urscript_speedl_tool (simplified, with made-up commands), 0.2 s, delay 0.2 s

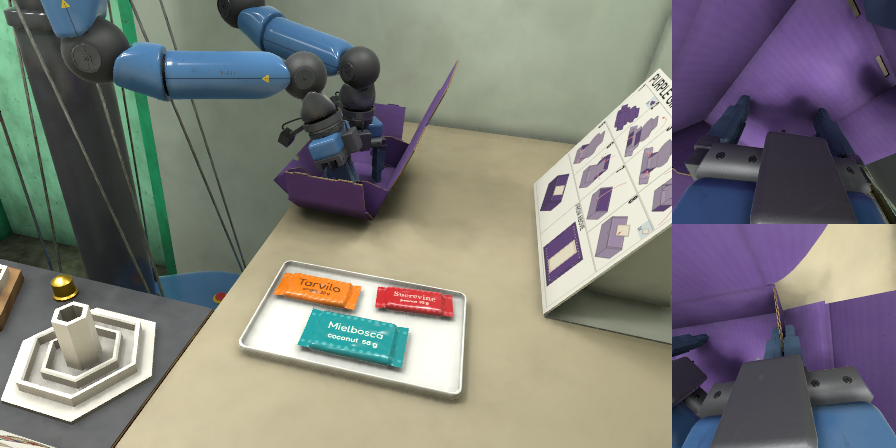R 48 435 789, 41 91 -11, -27 0 -96, 7. L 52 468 917, 0 100 0, -95 0 -30, 93. Base. Camera 483, 2 54 84, 100 -4 0

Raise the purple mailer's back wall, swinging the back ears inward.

right: speedl(in_tool([-0.002, -0.002, -0.002, -0.01, 0.05, 0.02]), a=5)
right: rq_move(240)
left: speedl(in_tool([0.000, 0.000, 0.000, 0.00, 0.00, 0.00]), a=5)
left: rq_move(0)
set_base([0.000, 0.000, 0.00])
